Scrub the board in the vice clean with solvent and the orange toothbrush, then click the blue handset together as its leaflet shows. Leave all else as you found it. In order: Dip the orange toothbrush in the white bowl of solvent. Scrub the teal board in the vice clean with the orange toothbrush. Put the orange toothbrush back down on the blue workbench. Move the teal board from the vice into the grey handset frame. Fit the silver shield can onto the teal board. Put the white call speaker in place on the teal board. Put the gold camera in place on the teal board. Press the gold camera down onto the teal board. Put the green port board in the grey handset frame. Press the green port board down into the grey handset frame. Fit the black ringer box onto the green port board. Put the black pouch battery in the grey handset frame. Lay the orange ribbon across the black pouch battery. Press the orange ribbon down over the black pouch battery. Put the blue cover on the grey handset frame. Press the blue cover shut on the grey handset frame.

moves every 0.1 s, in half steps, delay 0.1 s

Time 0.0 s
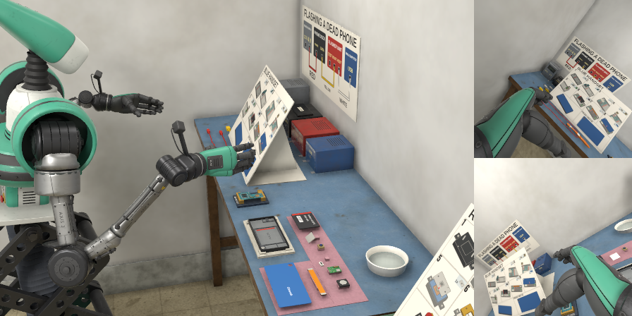C525 R489661608516524596599493486096t515488623i521606624m504606625r487607622l472604602e393704543 L418673729581527448446499416096t515512623i521394624m504394625r487393622l472396602e293684693

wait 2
Ri501500500r500489501l500498501
Ri502500500m501500500r500458494l502476507
Rm502500500r502437467l506446496
Rm502500500r503449447l507439468
Ri501500500r502476456l504462454
Rr501496479l502489463
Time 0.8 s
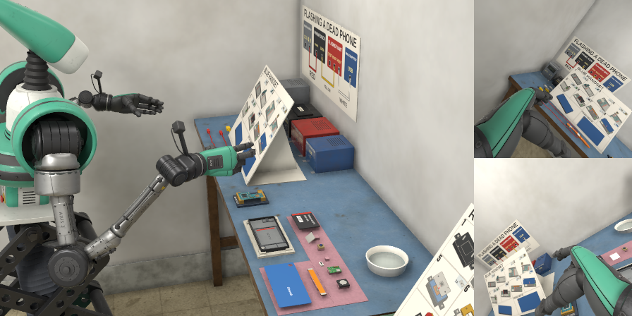C525 R489661608516524596599493486096t515488623i523605624m505606625r488551603l476563606e393704543 L418673729581527448446500416096t515512623i521394624m504394625r487393622l472396602e293684693

Rl501500486
Rr500501495l501500495
Rr500500498 B499496506
Rr500500498 B498486520
Rr500500499l500500499 B497474537
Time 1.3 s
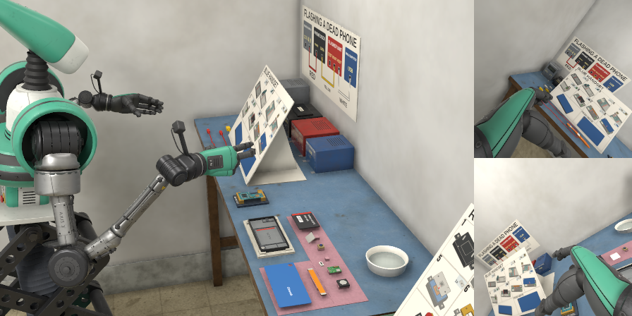C525 R489661609515524596599493486096t515488623i524605624m506606625r490540567l479539561e394704542 L417673729581527449447499415096t515512623i521394624m504394625r487393622l472396602e293684692

B497464551
B496459559
B496458560
B497463554
B498472541
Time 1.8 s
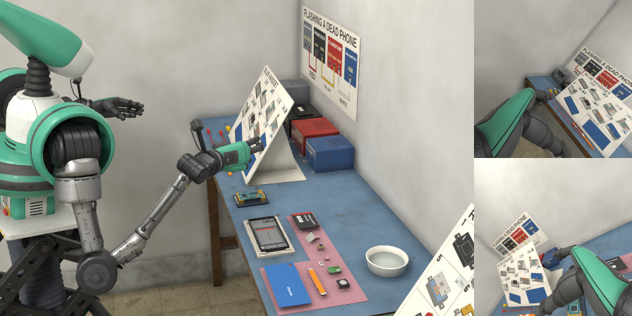C525 R494661616497524597600493504096t515488623i524605624m506606625r490540567l479539560e412704534 L402673721589527465463500407096t515512623i521394624m504394625r487393622l472396602e286684663

B498485523
hold
hold
hold
hold
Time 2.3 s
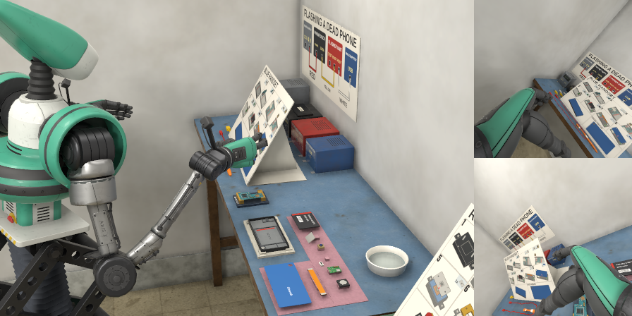C525 R495661621490524596599493512096t515488623i524605624m506606625r490540567l479539560e421704532 L395673718592527472471499404096t515512623i521394624m504394625r487393622l472396602e284684651

R501502502497500500500i500498501
R493512528486500498500t500502501i500497501m500499500
R486522558473498498500t500509503i500493502m500495501r500501498l500500499
R484528572465498496500t500504501i500496500m500495500r500501500
R485530574462500496500t500505501i500496500m500496500
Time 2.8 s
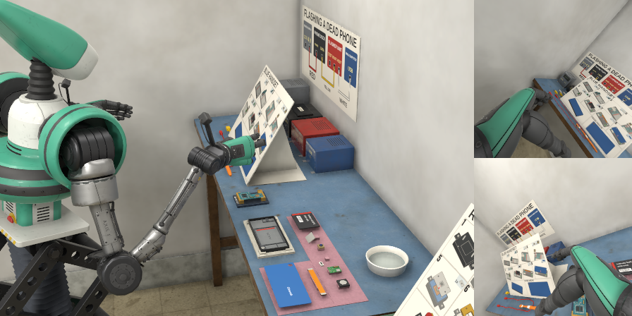C525 R494663624490531595599493513096t515489623i524603625m506606625r490540566l479539560e425704534 L395673718592527472471500404096t515512623i521394624m504394625r487393622l472396602e285684651

R484530572462500496500t500503500i500498500m500496500
R483528570464500495500i500496500m500496500l500500501
R484528572464500495500i500496500m500496500
R482528573462498496500t500504500m500496500
R482528573462498496500t500507500i500497500m500496500
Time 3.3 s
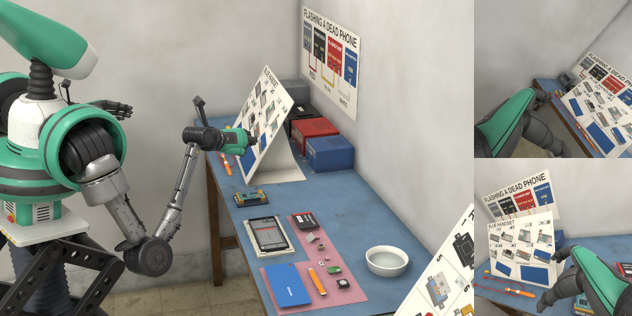C525 R490673645491564576599494516086t515496625i524595626m506598626r490541566l479539560e440701547 L395673718592527472471500404096t515512623i521394624m504394625r487393622l472396602e285684651

R484530572462498496500t500494499i500496500m500496500
R482530573462500496500m500496500
R482530573464500495500i500496500m500495500
R481530574465498496500i500496500m500495500e527462582
R480532577463498498500i500496500m500493500e535448576
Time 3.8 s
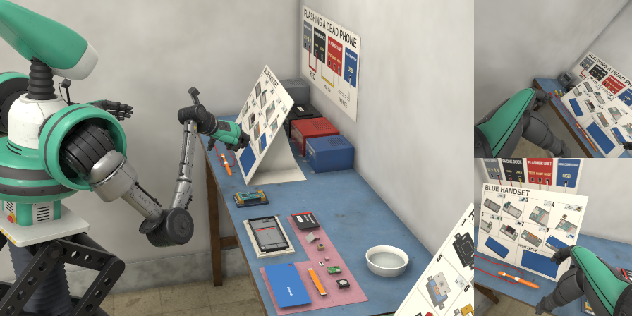C525 R485683664494587550598496519084t515492624i524590626m506591626r490541567l478539560e451694568 L395673718592527472471500404096t515512623i521394624m504394625r487393622l472396602e285684651

R480532577462498496500i500496500e538434577
R483534578464498495500i500496500m500495500e532428576
R490548577472498496500i500496500m500495500e519434568
R500560573480500497500i500494500m500493500e497452562
R506558555490500500500i500490500m500488500
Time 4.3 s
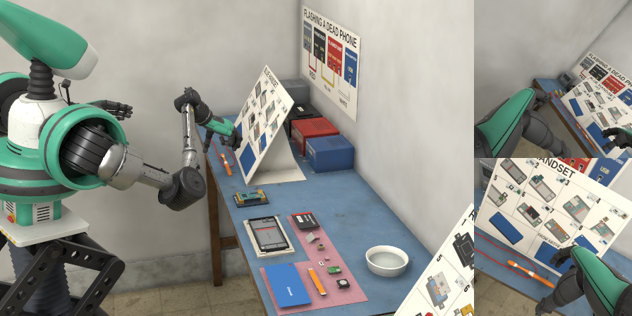C525 R481693683497598518598499521077t515492624i523583626m506583626r490541567l478539560e458677589 L395673718592527472471499404096t515512623i521394624m504394625r487393622l472396602e285684651

R506548535i500488500m500488500
R503528518i500490500m500494500
Rm500496500
Rt500512502i500496499m500495498r500500499l500500499
Rt500503501i500499500m500498500
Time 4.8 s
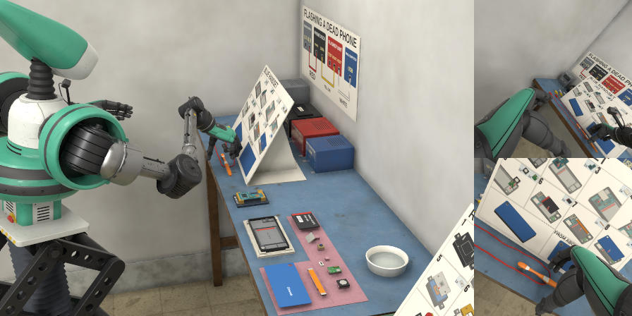C525 R482703692498599514598499521064t515491624i523569626m506570626r490541567l478539560e455674596 L395673718592527472471499404096t515512623i521394624m504394625r487393622l472396602e285684651

R500500500500500500500t500506500
Rt500507499l501500500
hold
Rt500508499
Rt500510500
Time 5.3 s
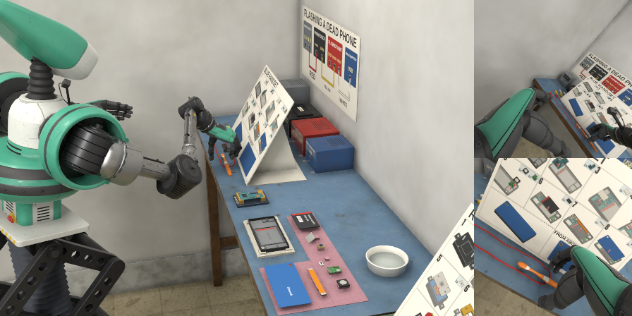C525 R482703692498599514598499521050t515504625i524569626m506568626r490541566l479539559e455674596 L395673718592527472471499404096t515512623i521394624m504394625r487393622l472396602e285684651

Rt500512500
Rt500514500
Rt500513500
Rt501516497i499492498m500493497r500500499l500500499
Rt500501500i500500499m501500500r500499500l500500501
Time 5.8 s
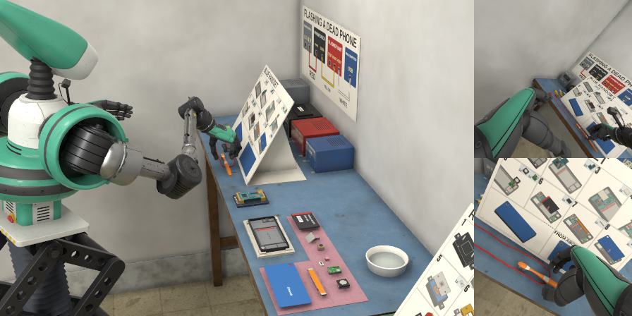C525 R482703692498599514598499521033t515521625i524568626m506568626r490541566l479539559e455674596 L395673718592527472471499404096t515512623i521394624m504394625r487393622l472396602e285684651

R500502500t499500500i500501500m500502500l500500501
R500506497m500504501r500500501l500500501
R502508496
R502510496
R502510496500502500500
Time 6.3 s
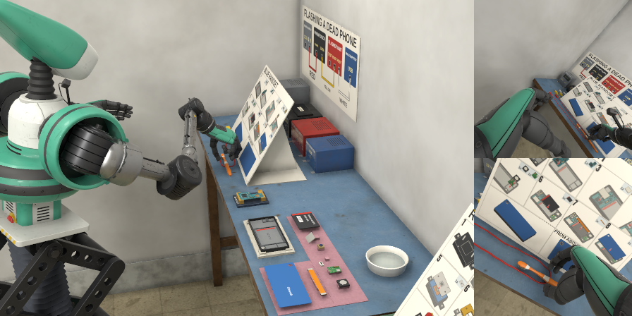C525 R483705691498599514598499521029t515525624i523568625m506568625r490540566l479539560e455675596 L395673718592527472471499404096t515512623i521394624m504394625r487393622l472396602e285684651

R502508496
R502508496
R500508497
R500510497
R500510497
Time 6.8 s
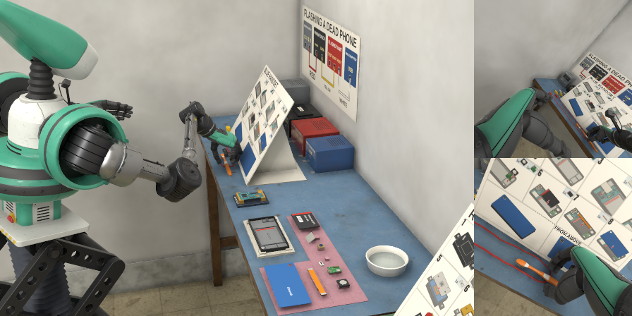C525 R483707691498599514598499520029t515525624i523568625m506568625r490540566l479539560e455676595 L395673718592527472471499404096t515512623i521394624m504394625r487393622l472396602e285684651

R502510499
R500510500
R500510500
R500510500
R500510500
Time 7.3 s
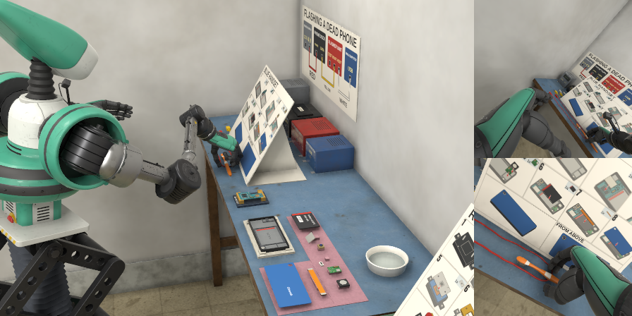C525 R483710690498599514598499520029t515525624i523568625m506568625r490540566l479539560e455677594 L395673718592527472471499404096t515512623i521394624m504394625r487393622l472396602e285684651

R500498500
R497498500
hold
R500500500
hold
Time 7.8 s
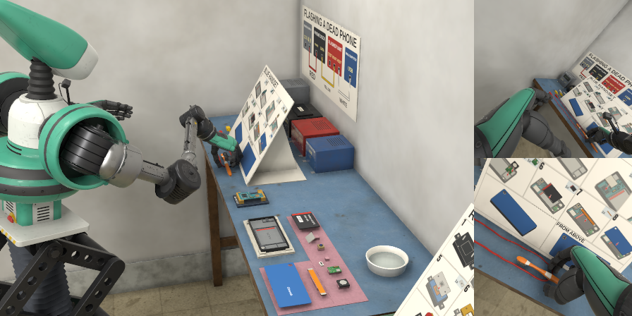C525 R483710690498599514598499520029t515525624i523568625m506568625r490540566l479539560e454677594 L395673718592527472471499404096t515512623i521394624m504394625r487393622l472396602e285684651

hold
R498498504500498500500
Rt500503500i500497500m500498500
Rt500505500i500495500m500496500
Rt500505500m500496500
Rt500504500i500495500m500496500
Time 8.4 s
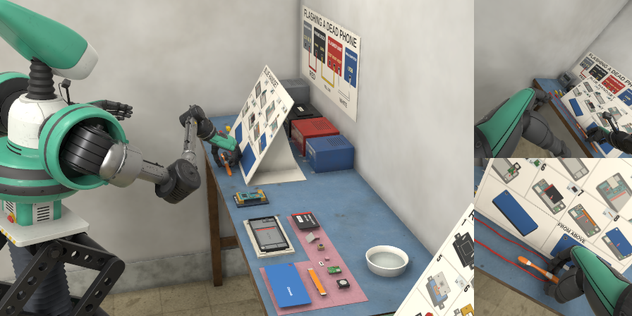C525 R483710691498599514598499521022t515528624i523564625m506566625r490540566l479539560e454677595 L395673718592527472471499404096t515512623i521394624m504394625r487393622l472396602e285684651

Rt500504500i500495500m500496500
Rt500504500i500495500m500496500
Rt500504500i500495500m500496500
Rt500504500i500495500m500496500
Rt500499500i500498500m500495500
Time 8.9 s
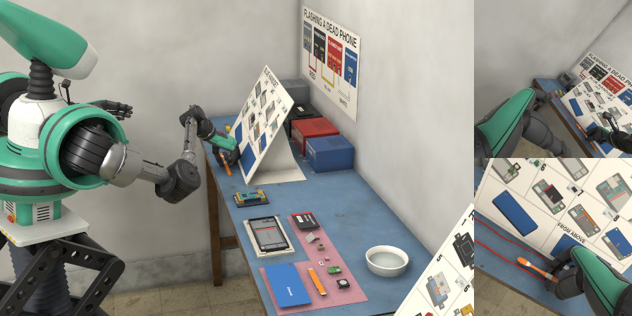C525 R483710691498599514598499521011t515533624i524558626m506560625r490540566l479539560e454677594 L395673718592527472471499404096t515512623i521394624m504394625r487393622l472396602e285684651

Rt500502500m500499500
Rt501509497i499496498m500498498r500500499l500500499
Rt501516495i499493497m500496497r500500497l501500497
Rt502519494i498491497m500493497
Rt502516494r500500497
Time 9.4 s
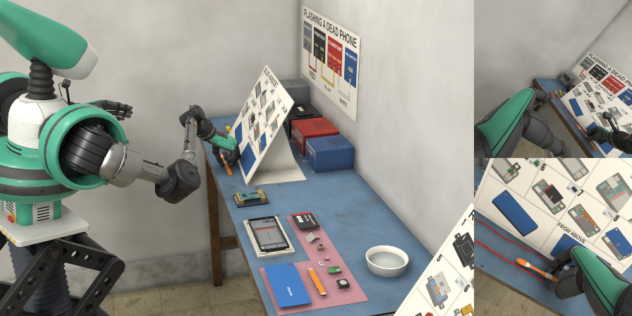C525 R483710691498599514598499521008t515535624i524557625m506559625r490540564l479539558e454677594 L395673718592527472471499404096t515512623i521394624m504394625r487393622l472396602e285684651

Ri498491497m499492497r500500497l501500497
hold
Rm499492496r500500497
R500496500r500500497l500500498
R500480500
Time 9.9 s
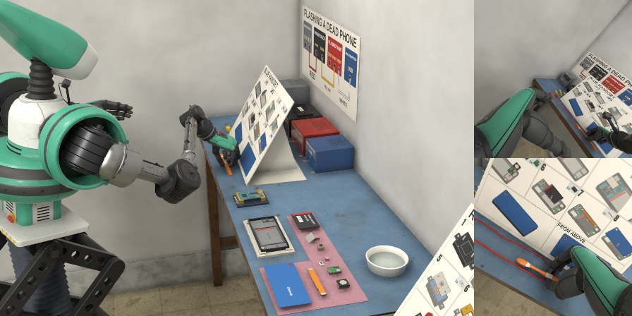C525 R483710691498599514598499521007t515536624i523557626m506559625r490540560l480539555e454677594 L395673718592527472471499404096t515512623i521394624m504394625r487393622l472396602e285684651

R498462501r500501497l500501498
R498452501
R500456500
R500472500r499501499l500501499
hold
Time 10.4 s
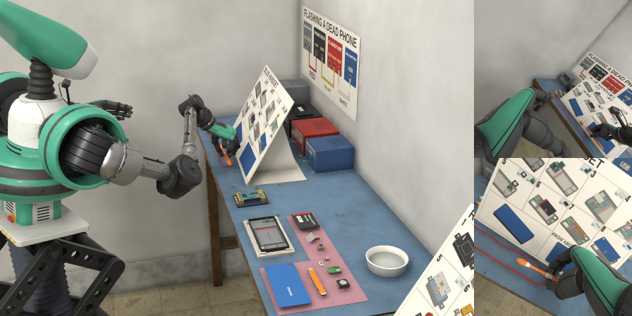C525 R483701691498599514598499521007t515536624i523557626m506559625r491541557l479540552e455674596 L395673718592527472471500404096t515512623i521394624m504394625r487393622l472396602e285684651

R500498500
Rr500501499l500501499
R501498494
R507494470497500500500
R514490439494502499500
R521484412494504499500
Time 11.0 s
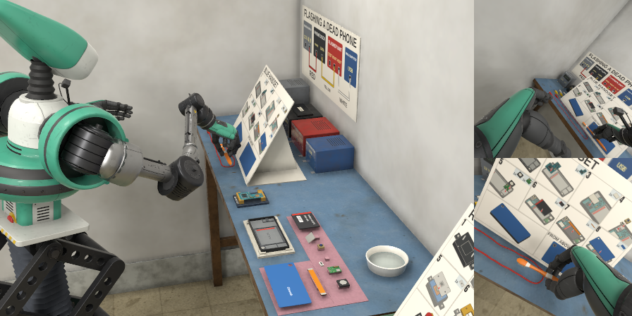C525 R484699687498599512598499521007t515536624i523557626m506559625r490542556l478542551e457675594 L395673718592527472471499404096t515512623i521394624m504394625r487393622l472396602e285684651

R525482396493506500500e535516426
R526480391490506500500e535510424
R526482391490506500500e528508424
R530482393490506500500e525504424
R532482393490504500500
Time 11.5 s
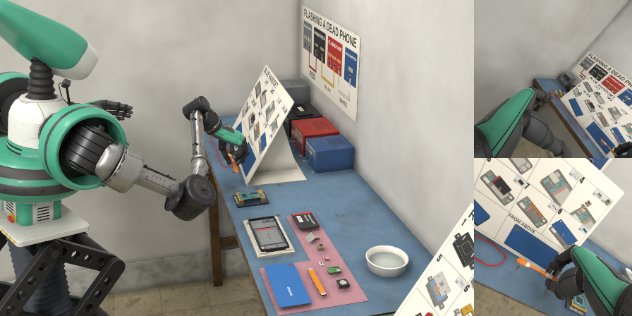C525 R490695662499600507599499516007t515536624i523557626m506559625r490542556l478542551e465679575 L395673718592527472471499404096t515512623i521394624m504394625r487393622l472396602e285684651

R538484394488504501500
R544486395488506501500
R549490398490506500500
R554492399490506500500
R560492403490506500500e510476423
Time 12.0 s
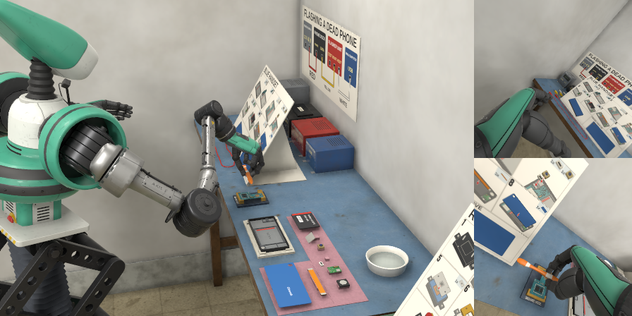C525 R500691634500600499599500512007t515536624i523557626m506559625r490542556l478542551e469678554 L395673718592527472471499404096t515512623i521394624m504394625r487393622l472396602e285684651

R563494408491506502500e509472426
R568496411493504500500
R571498412492504499500
R572496413492506499500
R572498413492506499500
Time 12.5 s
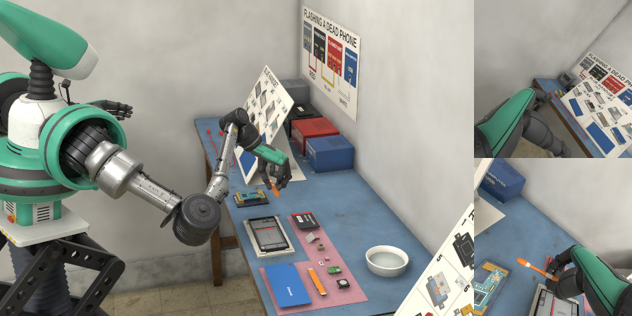C525 R520690607499600490600501506007t515536624i523557626m506559625r490542556l478542551e471671535 L395673718592527472471500404096t515512623i521394624m504394625r487393622l472396602e285684651

R572498416492506499500
R572500416492504499500
R574500415492504499500t501515495i498490496r500501500
R572498413492506499500e498468467
R572498413492506499500
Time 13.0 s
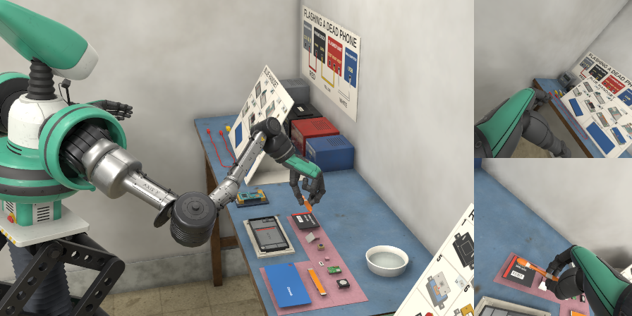C525 R540690584499598483600502502007t515536624i523556626m506558625r490542556l478542551e470664523 L395673718592527472471499404096t515512623i521394624m504394625r487393622l472396602e285684651

R572498416492504499500
R572500416492504499500
R574498415493506498500
R574498415493506498500
R572498413492504499500
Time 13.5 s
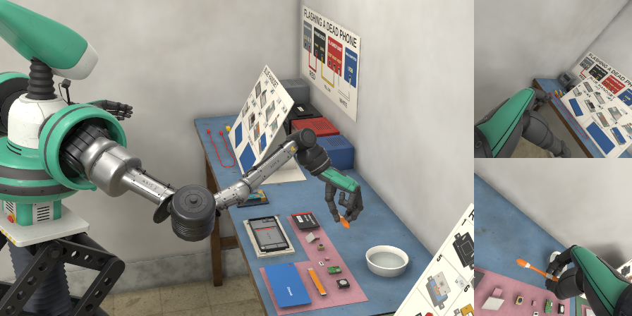C525 R560690560498597476600502497007t515535624i523556625m506558625r490543556l478542551e471659520 L395673718592527472471499404096t515512623i521394624m504394625r487393622l472396602e285684651

R572500416490504497500
R573500418492504496500
R570500420493504498500
R562498429493504498500
R537500460493502498500
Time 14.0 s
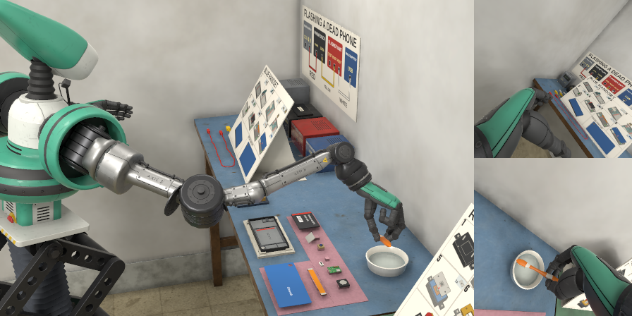C525 R577689539497596471600501493007t515535624i523556625m506558625r490543556l478542551e475656527 L395673718592527472471500404096t515512623i521394624m504394625r487393622l472396602e285684651

R513498488
hold
R500498503
hold
hold
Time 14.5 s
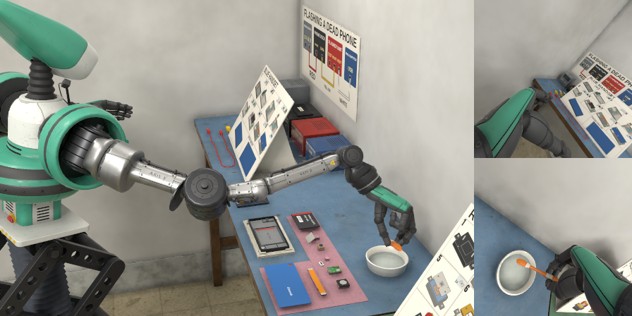C525 R582689534497595468600500492007t515535624i523556625m506558625r490543556l478542551e477654531 L395673718592527472471499404096t515512623i521394624m504394625r487393622l472396602e285684651

hold
R500500503
hold
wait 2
R497518490502502499500
R494536479502504499500
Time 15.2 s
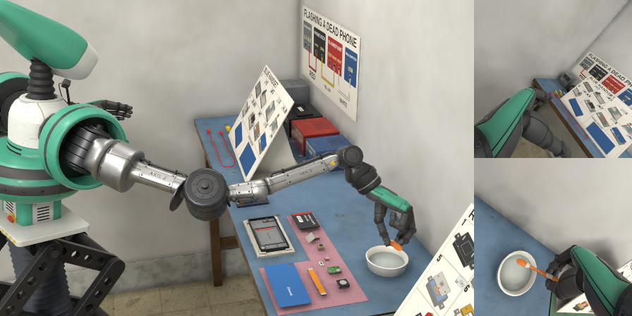C525 R582689534498595468600500492007t515535624i523556625m506558625r490543556l478542551e478654531 L395673718592527472471499404096t515512623i521394624m504394625r487393622l472396602e285684651

R496544478502504499500
R498538484502504499500
R498526494
R498514501
R499504506
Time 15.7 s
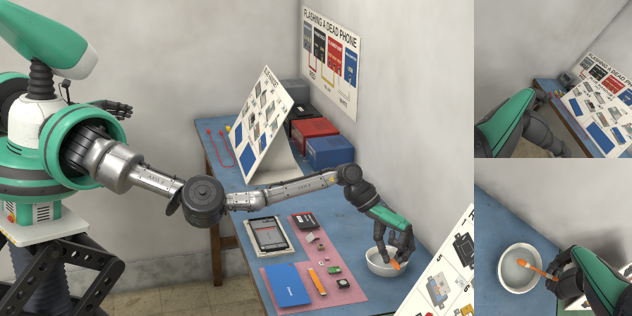C525 R581699530497595469599499489007t515535624i523556625m506558625r490543556l478542551e476657529 L395673718592527472471499404096t515512623i521394624m504394625r487393622l472396602e285684651

R500500507
R500498507
R500498507
R501484504
R500470503
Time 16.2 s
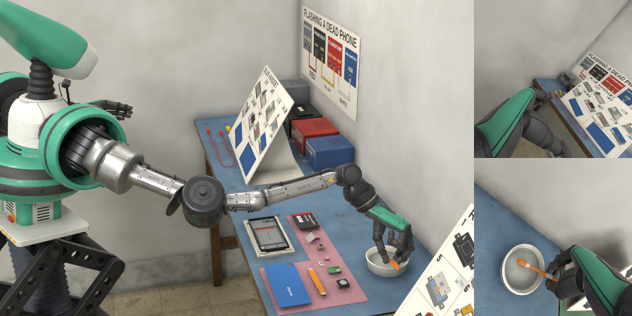C525 R581699532497595469599499489007t515535624i523556625m506558625r490543556l478542551e476657530 L395673718592527472471499404096t515512623i521394624m504394625r487393622l472396602e285684651

R496454505499498498500
R491450512499496498500
R475462536497488500500e489494468
R455482566496478501500
R442494586494472499500
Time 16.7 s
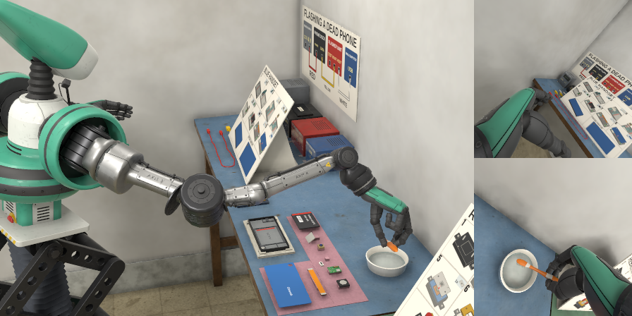C525 R580690534499595469600498491007t515535624i523556625m506558625r490543556l478542551e475655526 L395673718592527472471499404096t515512623i521394624m504394625r487393622l472396602e285684651

R437496592496470498500
R434498595496468498500
R434498595494468499500
R436498595494468499500
R436498595496468498500
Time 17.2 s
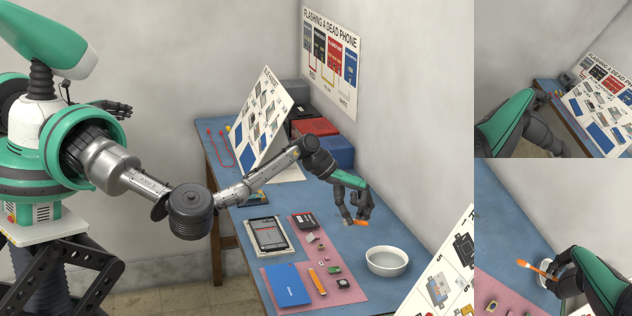C525 R563688560512593464598496521007t515535624i523556625m506558625r490543556l478542551e470656516 L395673718592527472471500404096t515512623i521394624m504394625r487393622l472396602e285684651

R435500594496468498500
R435498594493468498500
R436498595493468498500e506512518
R436498595494468499500
R437498592496468498500
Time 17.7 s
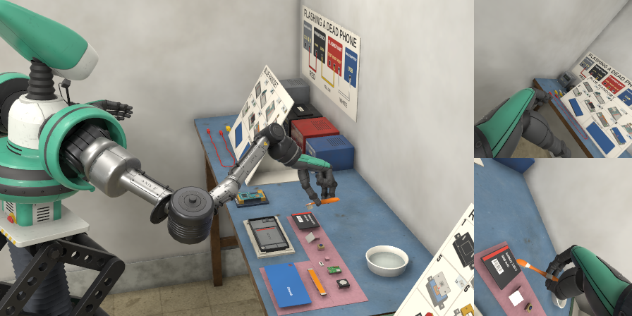C525 R546688585525590464587495549007t515535624i523556625m506558625r490543556l478542551e470658518 L395673718592527472471500404096t515512623i521394624m504394625r487393622l472396602e285684651

R435498594496468498500
R437498592496468498500t503515495m500492496
R437498592493468498500
R439498588493470498500
R447498580496474498500
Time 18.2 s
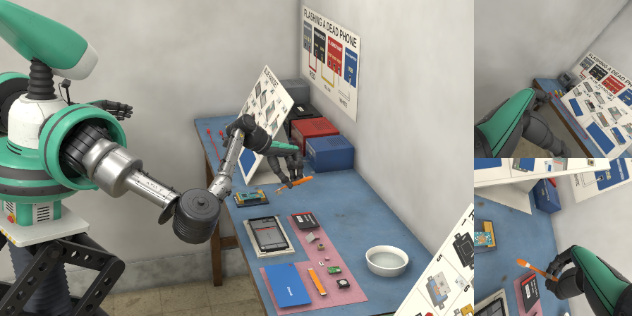C525 R531687608536588468571497571007t515535624i523556625m506558625r490543556l478542551e472665528 L395673718592527472471499404096t515512623i521394624m504394625r487393622l472396602e285684651

R468498547499484498500
R489498516
hold
hold
hold
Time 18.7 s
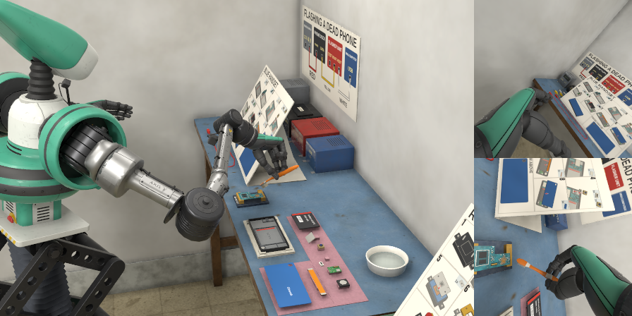C525 R522687621542586472559498581007t515535624i523556625m506558625r490543556l478542551e473668535 L395673718592527472471500404096t515512623i521394624m504394625r487393622l472396602e285684651

R500500500
R499500498
hold
hold
hold
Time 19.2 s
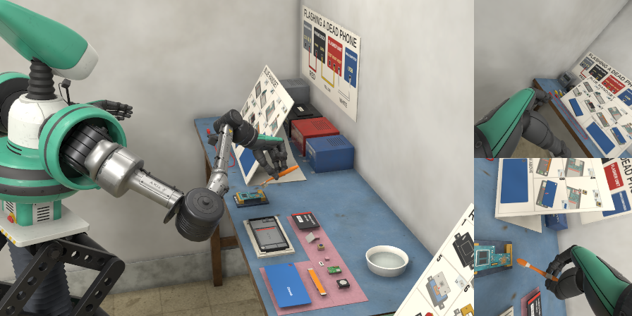C525 R522687621542586472559498581007t515535624i523556625m506558625r490543556l478542551e473668535 L395673718592527472471499404096t515512623i521394624m504394625r487393622l472396602e285684651

R494514502498498501500
R486526505498496501500
R485532504500496503500
R490528503
R497522500
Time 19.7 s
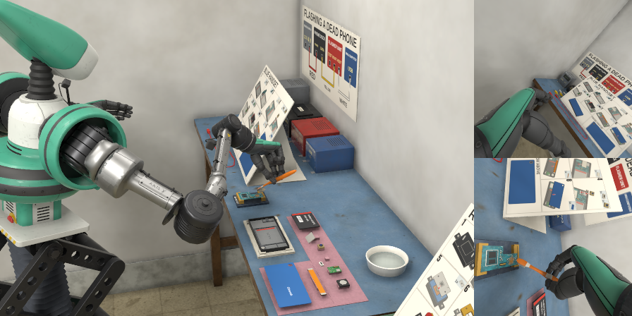C525 R520692622541587472557499582007t515535624i523556625m506558625r490543556l478542551e472669534 L395673718592527472471499404096t515512623i521394624m504394625r487393622l472396602e285684651

R505516496
R510512493
R508510494
R494506502
R482502509
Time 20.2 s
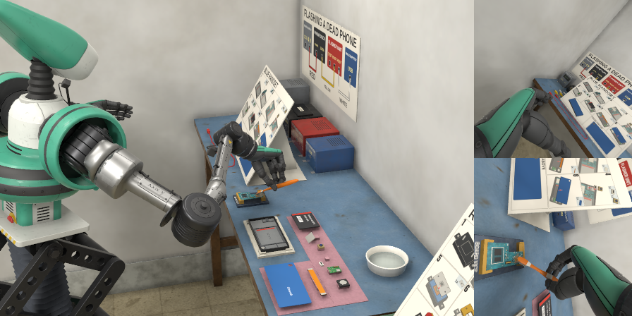C525 R521696621541587473557499582007t515535624i523556625m506558625r490543556l478542551e471670533 L395673718592527472471499404096t515512623i521394624m504394625r487393622l472396602e285684651

R494500502
R511500492
R504500495
R488500507
R497500502
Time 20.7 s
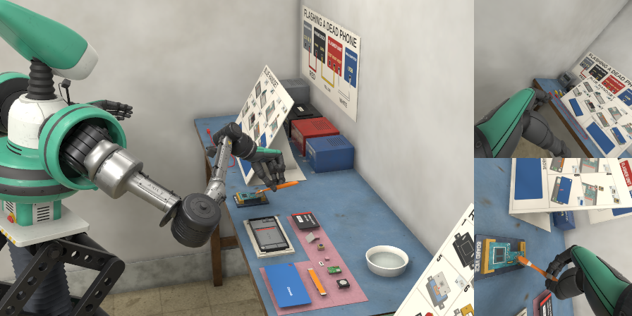C525 R520696621541587472557499582007t515535624i523556625m507558625r490543556l478542551e471670533 L395673718592527472471499404096t515512623i521394624m504394625r487393622l472396602e285684651

R512500493
R504500499
R490500510
R498500504
R514500495
